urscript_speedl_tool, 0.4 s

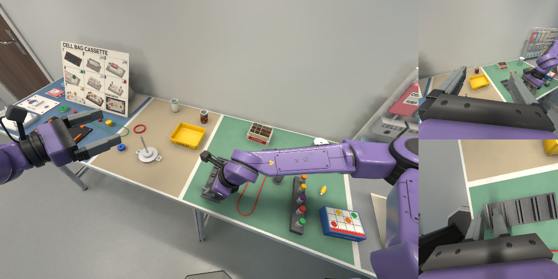R 4 567 281, -40 91 15, 36 0 93, 23. L -260 320 328, 72 16 67, 66 13 -74, 94. Base. Camera 623, 0 75 66, 100 0 0

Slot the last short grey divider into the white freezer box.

speedl(in_tool([0.000, 0.001, 0.001, 0.00, 0.00, 0.00]), a=5) # right
rq_move(252) # right
speedl(in_tool([0.000, 0.000, 0.000, 0.00, 0.00, 0.00]), a=5) # left
rq_move(0) # left
set_base([0.000, 0.000, 0.000])
